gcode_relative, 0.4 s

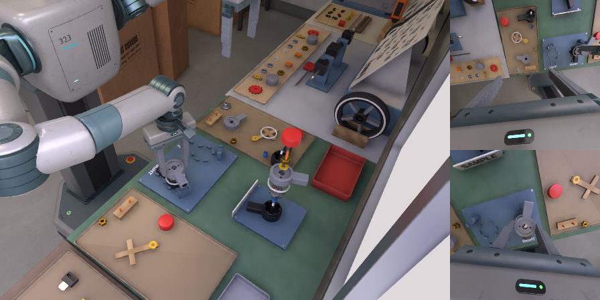R 506 -77 899, 0 -1 -100, -41 -91 1, 57. L 498 257 1134, 0 0 -100, 0 -100 0, 128. Base. Camera 941 -518 1642, -35 58 -74, 83 56 4

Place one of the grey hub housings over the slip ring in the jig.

T1 G91 G1 X-0.6 Y2.0 Z-15.0 A0.1 B0.0 C-0.3 S47.0
